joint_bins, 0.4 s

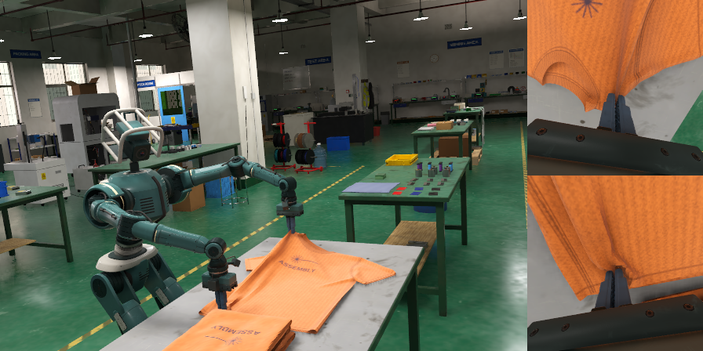R joints 87 30 -108 51 -79 73 -70, 605 -289 822, 0 0 -100, 100 -1 0, 3. L joints 103 33 -123 57 114 -76 108, 598 310 913, 0 1 -100, -100 0 0, 3. Torso joints 362. Base. Camera 1489 -1554 1512, -47 87 -16, 88 46 -9

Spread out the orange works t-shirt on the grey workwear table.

126 128 128 127 128 126 128 97 128 128 128 128 128 128 128 11 128 128 128 128
